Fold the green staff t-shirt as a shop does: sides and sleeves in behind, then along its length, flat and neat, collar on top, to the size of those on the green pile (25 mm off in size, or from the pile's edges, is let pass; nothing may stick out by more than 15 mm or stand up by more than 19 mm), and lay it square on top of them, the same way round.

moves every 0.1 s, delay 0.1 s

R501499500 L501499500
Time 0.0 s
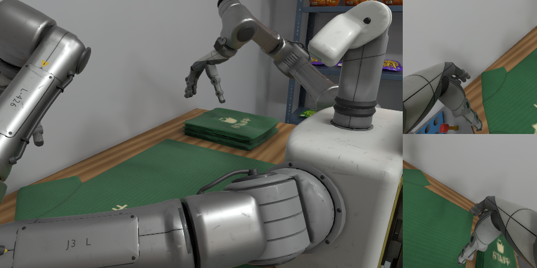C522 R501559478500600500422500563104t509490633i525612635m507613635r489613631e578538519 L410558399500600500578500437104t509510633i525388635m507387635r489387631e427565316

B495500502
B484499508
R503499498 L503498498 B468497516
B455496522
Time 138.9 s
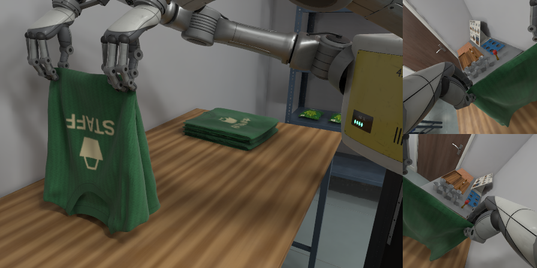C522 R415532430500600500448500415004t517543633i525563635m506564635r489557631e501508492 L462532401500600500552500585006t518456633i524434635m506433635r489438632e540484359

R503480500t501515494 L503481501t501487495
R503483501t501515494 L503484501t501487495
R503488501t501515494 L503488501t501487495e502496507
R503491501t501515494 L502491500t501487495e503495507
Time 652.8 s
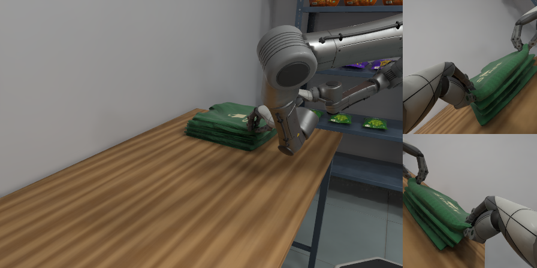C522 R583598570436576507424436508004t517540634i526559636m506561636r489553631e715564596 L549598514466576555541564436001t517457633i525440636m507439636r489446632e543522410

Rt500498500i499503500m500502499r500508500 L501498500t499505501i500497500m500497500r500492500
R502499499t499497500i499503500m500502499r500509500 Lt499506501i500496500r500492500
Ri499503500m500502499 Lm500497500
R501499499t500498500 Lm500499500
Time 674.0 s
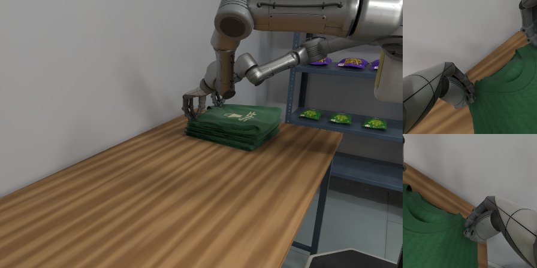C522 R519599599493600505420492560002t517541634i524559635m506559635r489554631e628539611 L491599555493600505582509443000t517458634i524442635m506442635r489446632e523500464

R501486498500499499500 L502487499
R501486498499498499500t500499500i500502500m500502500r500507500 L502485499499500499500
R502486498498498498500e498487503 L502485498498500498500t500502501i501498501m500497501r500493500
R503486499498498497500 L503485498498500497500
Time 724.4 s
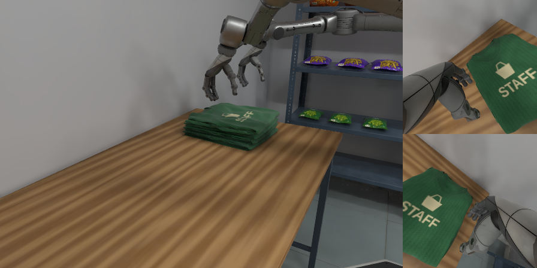C522 R556570588529594483419534548069t512508634i525594635m507594635r488594632e652508595 L521570529529594483581466452069t512492634i525406636m507406635r488406631e558478448

R509499498 L505499492501500501500
R515499498501500502500e511497508 L508498488502500503500
R519498498502500504500 L511498484502500504500
R523498499503500505500 L513498481502500504500e500486485
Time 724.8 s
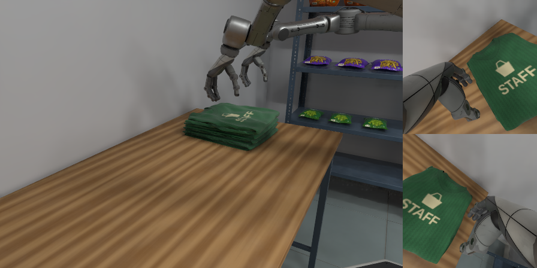C522 R560570588527595484419531549069t512508634i525594635m507594635r489594632e655507597 L523570526526595484582469451069t512492634i525406636m507406635r488406631e558476445

R525498498503500505500 L514499479503500505500
R527500498503500505500 L515500478504500505500
R527500497503500505500 L515500477504500505500
R526499497503500505500 L515499477503500505500
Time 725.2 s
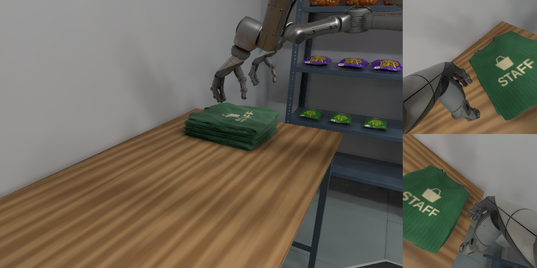C522 R570570588519598489416522550069t512508634i525594635m507594635r489594632e667506603 L528570518519597489584478450069t512492634i525406636m507406635r488406631e558469436

R526499497503500506500 L515500477503500506500e498496479
R526500497503500506500 L515501478504500506500
R526500497503500506500 L516501478504500506500
R526501497504500506500 L516502478504500506500
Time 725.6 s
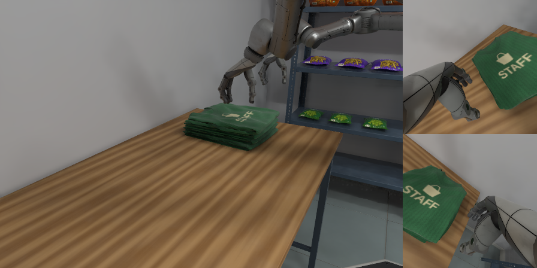C522 R580570587510599494415512551069t512508634i525594635m507594635r489594632e680507607 L534570509510599494585489449069t512492634i525406636m507406635r488406631e557467425

R526503496504500507500 L515503478504500506500
R526505496504500507500 L515505478504500506500
R526505496504500507500 L515506478504500507500e496513480
R524505497504500506500 L514506480504500506500e496514482
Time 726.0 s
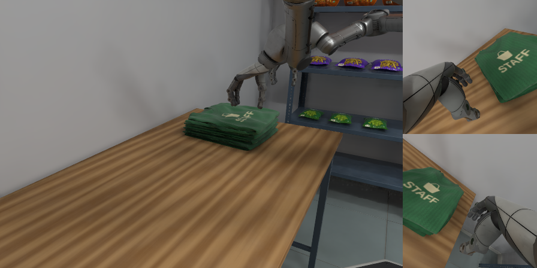C522 R590571586500600500414500552069t512508634i525594635m507594635r489594632e692509610 L539571501500600500586500449069t512492634i525406636m507406635r488406631e555471414

R521505497503500506500 L512505483504500505500e497513486
R515504497502500505500 L509504487503500504500
R511503498502499503500 L507503490502500503500
R506501498
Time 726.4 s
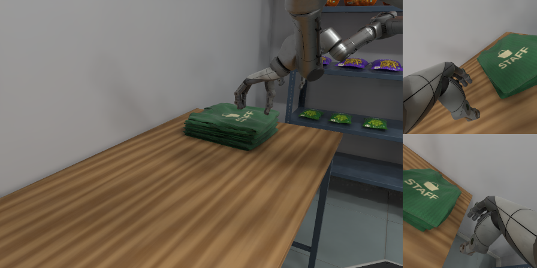C522 R598573585491600505415490551069t512508634i525594635m507594635r489594632e702512611 L544573495492600505585510449069t512492634i525406636m507406635r488406631e554475407

R503500498500500500500
R501500499 L500500499
hold
hold
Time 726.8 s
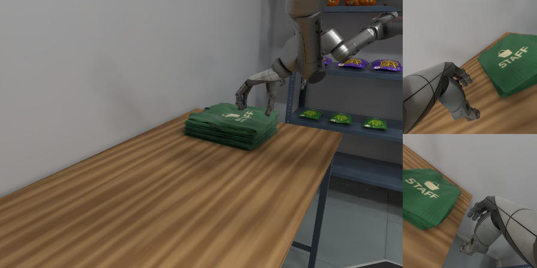C522 R599573585491599505415489551069t512508634i525594635m507594635r489594632e704513611 L544573494491599506585510449069t512492634i525406636m507406635r488406631e553477406

hold
R498499500500501500500t500501500i500499500m500499500 L498500501500499500500t500499500m500501500r501501500
R494501502500502499500t500502500i500498500m500498500r500499500 L495501503499498500500t500494500i500502500m500502500r501502500
R490503504499504498500t500504500i500497500m500499500 L491503506499496499500t500498500r500502500
R488505505499505498500t500509500i499495500m500498500r500497500 L489505509499495498500t500496500r500503500
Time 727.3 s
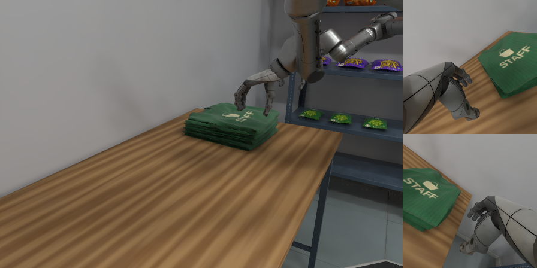C522 R597574586492600505415491553067t512509634i525592635m507593635r489593632e703513611 L542574495492600504587509451065t512489634i525407636m507407635r489407631e553477407

R485506506499506498500t500502500i500498500m500498500 L487507511499494498500t500501500m500501500r500501500
R484507505498506498500t500502500i500497500r500497500e476505497 L486507512499494498500t500499500i500503500m500503500r500503500
R483508505498506498500t500498500i500499500m500497500e477504497 L485508513499494498500t500497500i500502500m500502500r500502500
R484509505499505498500t500500499m500499500 L486509513499495498500t500500499i500501500r500501500
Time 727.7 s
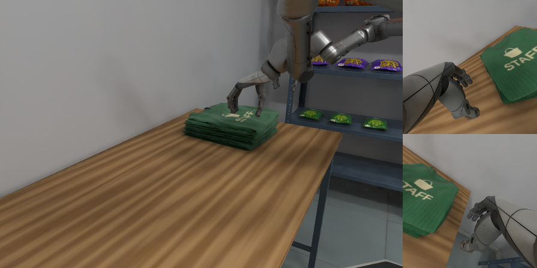C522 R591577589496600503420495560060t513514634i525588635m507591635r489590632e695515610 L537577500495600502591505458062t512488634i525410636m507410635r489410631e553478413

R485509504500504499500t500501500i500499500r500499500 L487510512499496498500t500499500i500502500m500502500r500501500e499506521
R485510503500504499500t500507500i500496500m500499500 L488510512500497499500t500496500i500504500e499507520
R486511503t500500501i500500501 L488510512500498500500t500499500i500501500m500501500
R487511502500501500500t500498500i500501500 L488511511500498500500i500500499m500501500
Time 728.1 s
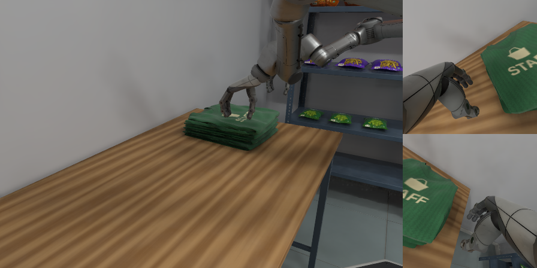C522 R584582591498600502424498565054t513517634i525586635m507589635r489589632e687518608 L531582506498600501593502463056t513485634i525413636m507412635r489411631e552480421

R487512501m500499500 L489512512i500499500
R486513501 L490513513t500501500
R486514500 L490514513
R486515500 L490514513
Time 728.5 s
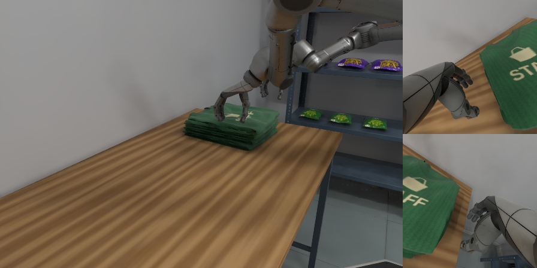C522 R578587592499600502424498565058t513514634i525588635m507588635r489589632e682522607 L526587512498600500593502465058t513486634i525412636m507412635r489411631e552485427

R487516498 L491515512
R488516498 L493516512e501515518
R491517497 L495516510
R493518496 L498516509
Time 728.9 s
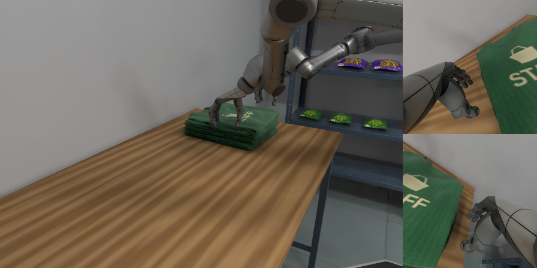C522 R572595592499600502424498565058t513514634i525588635m507588635r489589632e677527604 L522594517498600500593502464058t513486634i525412636m507412635r489411631e551491434

R496517496e490511494 L500515507
R497515495 L501513505
R498510496 L502510503
R500507497 L502507502
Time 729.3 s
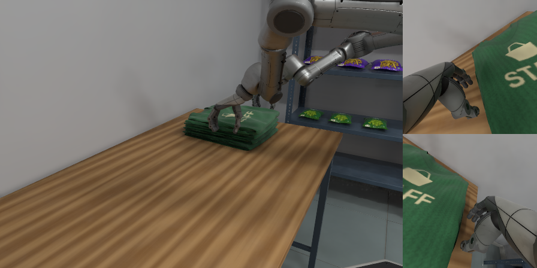C522 R570602590499600502424498565058t513514634i525588635m507588635r489589632e674532602 L522601520498600500593502464058t513486634i525412636m507412635r489411631e552497438

R500503498
hold
R501499499
hold
R501499499
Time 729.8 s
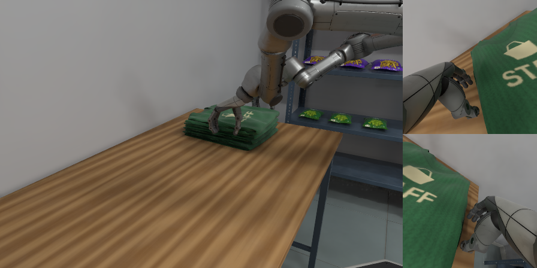C522 R570603590498600502424498565058t513514634i525588635m507588635r489589632e673533602 L522602521498600501593502465058t513486634i525412636m507412635r489411631e552499439

hold
R500499498 L502499500
R499499497 L502499501
R499499496 L502499501
R499499496 L502499502
R498499495 L503499502
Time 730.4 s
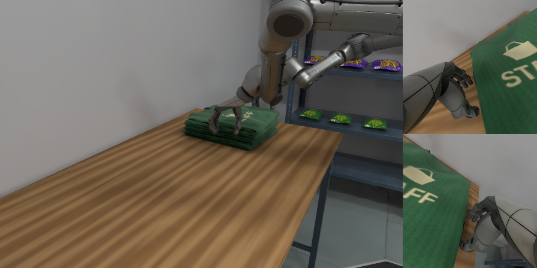C522 R569604589498600502424498565058t513514634i525588635m507588635r489589632e673534601 L522602521498600501593502465058t513486634i525412636m507412635r489411631e552499439

R498499495 L503499502
R498498495 L503499502
R498498495 L502499502
R498499495 L502499502
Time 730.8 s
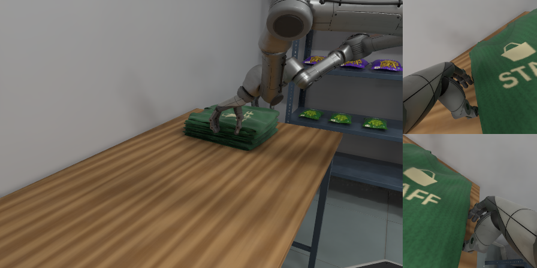C522 R568603588498600502424498565058t513514634i525588635m507588635r489589632e671534601 L523602523498600501593502465058t513486634i525412636m507412635r489411631e552499440

R499499495 L502499502
R499498495 L503499501
R498497495 L502498501
R498497495 L502498501
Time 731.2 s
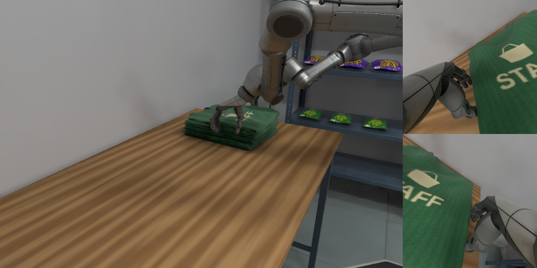C522 R568603586498600502424498565058t513514634i525588635m507588635r489589632e670535600 L524602524498600501593502465058t513486634i525412636m507412635r489411631e552499441

R499497496 L502498501
R499497496 L502498501
hold
R500498497 L501498500
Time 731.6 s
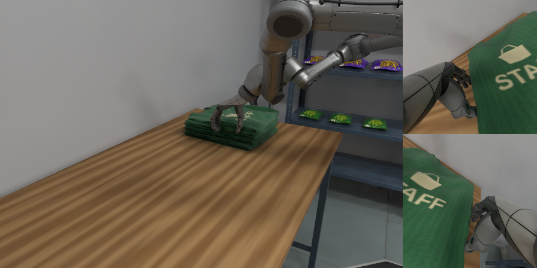C522 R567603584498600502424497565058t513514634i525588635m507588635r489589632e669535600 L524602524498600501593502465058t513486634i525412636m507412635r489411631e553499442

R500499498
hold
hold
hold
R502499502 L500499497
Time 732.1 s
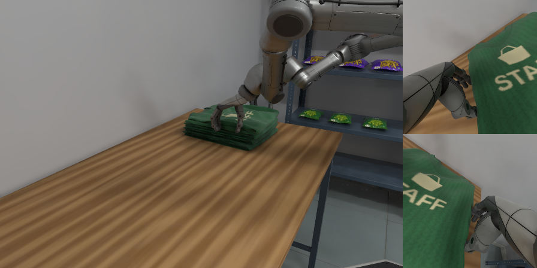C522 R566602584498600502424498565058t513514634i525588635m507588635r489589632e669535599 L524601525498600501593502465058t513486634i525412636m507412635r489411631e553499442

R504498505 L499499494e500499500
R507498508 L497499491
R509497510 L495497490
R509497511e507494505 L495497488
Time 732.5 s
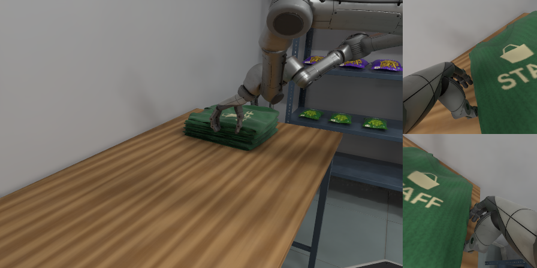C522 R568602587498600502424498565058t513514634i525588635m507588635r489589632e671534600 L523601523498600501593502464058t513486634i525412636m507412635r489411631e552498441

R508495510 L496495488
R509492508 L498493489
R509489506 L500490489
R510486504 L503487489
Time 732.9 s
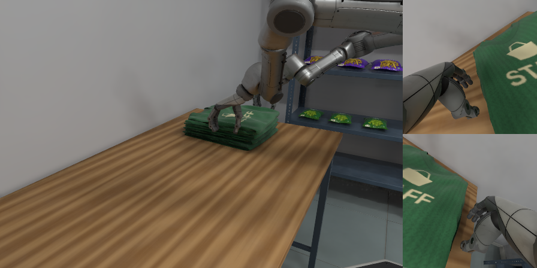C522 R572600591498600502424497565058t513514634i525588635m507588635r489589632e675531603 L522599518498600501593502464058t513486634i525412636m507412635r489411631e551497436

R510483502 L504483488
R511480500 L507482488e501483493
R512480500 L508482488e501483492
R513480500 L509481489
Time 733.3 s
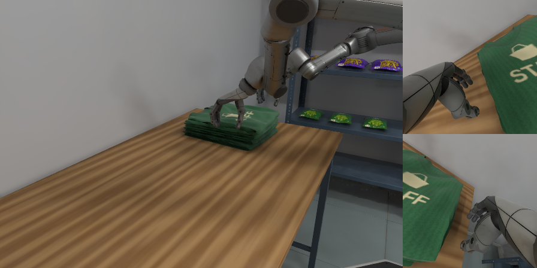C522 R576593592498600502424497565058t513514634i525588635m507588635r489589632e679527605 L524593514498600501593503464058t513486634i525412636m507412635r489411631e551491431

R512481499 L509482488
R511482498 L509484489
R511484497 L509485489
R512486497 L509487489
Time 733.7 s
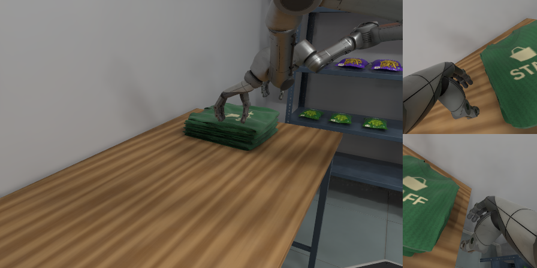C522 R580586592498600502424497565058t513514634i525588635m507588635r489589632e683522607 L527586509498600501593503465058t513486634i525412636m507412635r489411631e551485426

R512488496500499500500i500501500m500501500 L510488489500501500500t500501500m500499500
R512489496 L511489489500502500500e502490492
R513489496500498500500t500499500i500502500r500501500 L511489488500503501500t500502500i500499500m500498500r500499500
R513489496501497501500m500501500 L512490488500503501500
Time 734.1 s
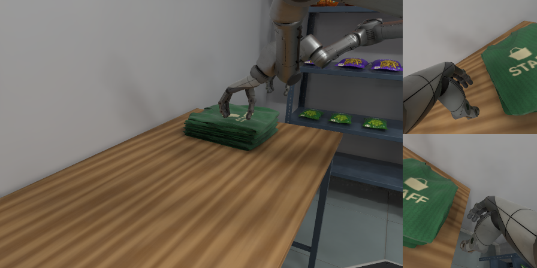C522 R585581590498600502423497564059t513514634i525588635m507589635r489589632e688519608 L531581505497600501593503463059t512487634i525412636m507411635r489411631e552481421

R514489495501496501500t500498500m500501500r500502500e513492503 L512490488501503501500i500498500r500498500
R514490495501496502500t500498500i500501500m500502500e514490503 L513491488501504502500t500502500m500499500r500498500
R514490494501495502500e512492502 L513491488501505502500i500498500m500499500
R515491494501495502500t500498500i500502500m500502500r500502500 L514491488501505502500t500502500i500498500m500498500r500498500
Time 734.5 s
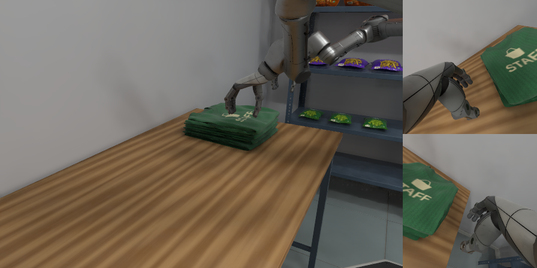C522 R591577589495600503420494560062t512512634i525590635m507590635r489591632e694516610 L536577501494600503590506458062t512488634i525410636m507410635r489409631e552478415

R515492493501495501500 L515492488501505502500
R514493493501495501500t500497500i500503500m500502500r500502500 L515493488501505502500t500502500i500498500m500497500r500498500
R513494493501496502500t500499500i500501500 L513495490501504501500m500498500
R510496495501497502500t500498500i500502500m500502500r500502500 L509496492501503501500t500502500r500498500e501497494
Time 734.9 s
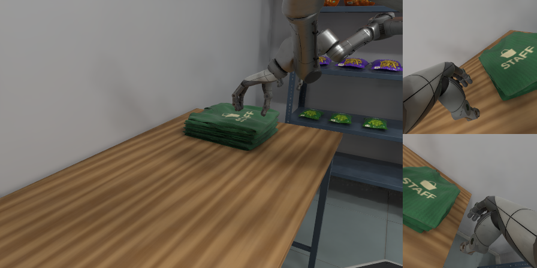C522 R596574587493600505416491554067t512510634i525593635m507592635r488593632e700513610 L542574496491600505587510452066t512490634i525408636m507407635r489407631e553477409

R506497496501497501500i500501500 L507497495500503500500i500499500r500499500e501497497
R503499498 L504498497500502500500
hold
R501499499
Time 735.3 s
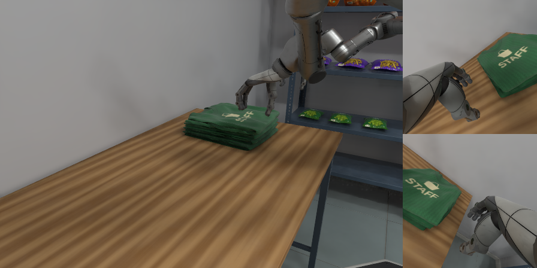C522 R598573585491599506414489551069t512508634i525593635m507594635r488594632e704513611 L544573494491599505585511449068t512492634i525407636m507407635r489406631e553477406

L501499499
hold
hold
R498501501499501500500t500501500i500499500m500499500r500499500 L498501501500499499500
R495503502498503500500t500502500i500498500m500498500 L495503503501497498500t500499500i500501500m500501500r500501500
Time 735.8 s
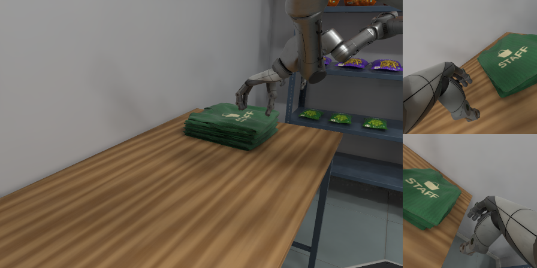C522 R599573585491599505415489551069t512508634i525593635m507594635r488594632e704512611 L544573494491599506585510449069t512492634i525407636m507407635r489406631e553477406

R491505504496504499500t500503500m500499500r500498500 L492506506502496496500t500496500
R487507505495505499500t500508500i500495500m500498500r500496500 L491508508502495495500t500492500i499504500m500502500r500502500
R484509506494506500500t500502500i500497500m500497500r500498500 L489509509502494495500t500499500i500502500
R484511506493506501500t500502500m500499500r500495500 L488510510503494495500t500496500i500502500m500502500r500503500
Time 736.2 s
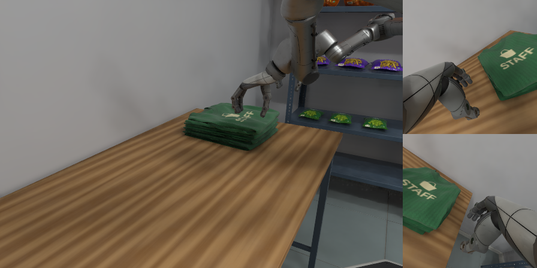C522 R594576587492600500418494557061t513514634i525589635m507592635r489591632e701514610 L541576497497600507589506455062t512487634i525409636m507408635r489407631e553478408

R484512506493506501500t500507499i500495500m500497500 L487512511504494494500t500502500r500502500e497510511
R484512505494506501500t500502500i500497500r500498500 L488513510504495495500t500500499m500502500
R484513505495505501500t500502500i500496500m500495500r500497500 L489513510504496496500t500498500i500501500m500501500r500501500
R484513504495504502500t500502500i500497500m500495500r500495500e487510497 L490513509505497496500t500492500i500504500m500502500r500502500
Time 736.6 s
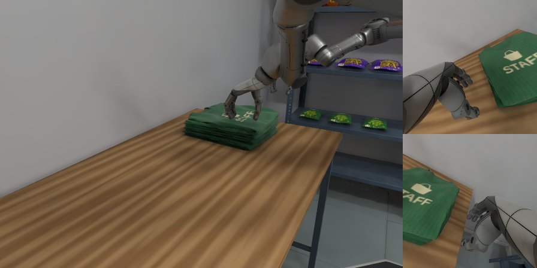C522 R587582590491599490423499564054t513517634i525586635m507588635r489588632e695519610 L535582503504599512592501462061t512487634i525410636m507410635r489409631e551482412

R485513504495503503500t501504500i500496500m500495500r500495500 L491514510505498496500t500499501i500502500m500502500r500502500
R485514504495503503500i500495500m500495500r500495500 L491514510505499497500t500497500i500502500m500502500r500503500
R486516504495503503500t501503500i500495500m500495500r500495500 L490515510506499497500t500502500i500501500m500502500
R486516503495502504500t501503500i500495500m500495500r500494500 L491515510506499497500t500500499i500502500
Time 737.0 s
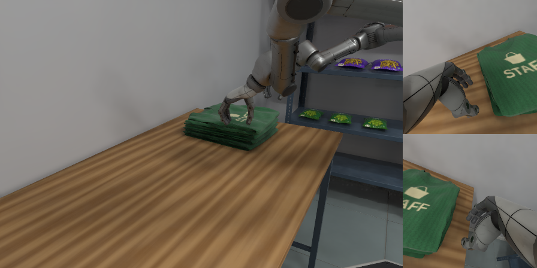C522 R580588592488598483426502567045t514520634i525580635m507582635r489581632e691523608 L531588507509598518593498464054t513483634i525413636m507412635r489412631e550489413

R486516501495502504500t501503500i500495500m500495500r500495500 L492515510506499497500t500498500r500502500
R486517500495502504500t501503500i500496500m500495500r500496500 L494516510506500498500t500493499i500504499m500502499
R488517499t501503500m500496500 L495516509505500499500t500499500i500501500m500501500e498521506
R490517497498501502500t501503500 L498516509t500502500m500502500
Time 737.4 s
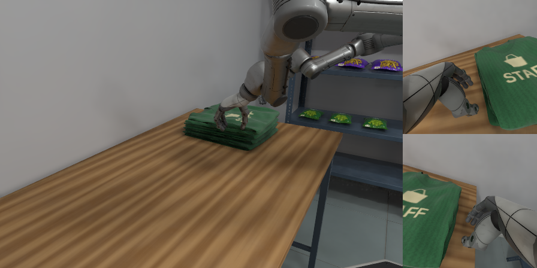C522 R573596592483596476428504569035t514524634i525575635m507575635r489575632e688530607 L528595512513596526593496465048t514479634i525416635m507414635r489414632e549498414

R491515495t500501500i500499500m499500500 L501513509502500500500
R494514495t500506499i500496499m500498499 L503512507m500501500
R495509494t500500501i500499500m500500501 L503508506t500501500
R497506495t500501500m501500500 L503506504
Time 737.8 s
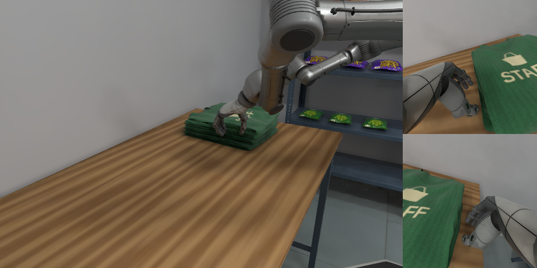C522 R570602591482595475428504569028t515528633i525572635m506573635r489575632e684535604 L528601516514595528593497465051t513482634i525415636m507416635r489414632e548504417

R499503496t500507499i500497500m500498500 L502503501
Rt500501500i500501500m499500500
Rm500501500 L501499499500500500500
hold
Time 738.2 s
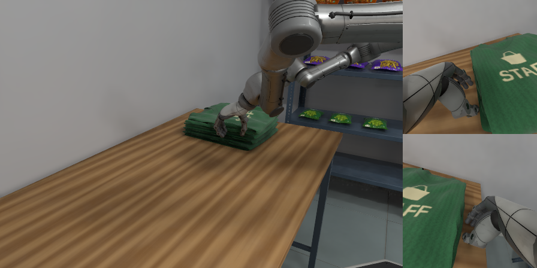C522 R569603590481595475428504569026t515530634i525572635m506573635r489575632e683537603 L528602517514595528594497465051t513483634i525415636m507416635r489414632e548506418

hold
Rt500499500
hold
L501499500
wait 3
R500499499 L501499500
R500499498
R499499497 L502499501
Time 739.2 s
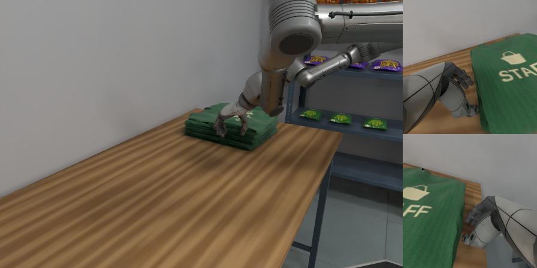C522 R569603590481595475428504569030t515528634i525573635m507574635r489575632e683537603 L529602517514595528594497465051t513483634i525415636m507416635r489414632e548506418

R499499496 L502499501
R499499496 L502499501
R499499495 L502499501
R498499495 L503499502
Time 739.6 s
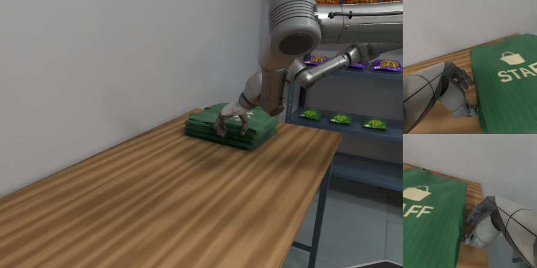C522 R568604589481595475428504569030t515528634i525573635m507574635r489575632e682538603 L529602518514595528594497465051t513483634i525415636m507416635r489414632e548507419

R498499495 L503499502
R498499495 L502499502
R499498495 L502498501
R499498496 L502498501
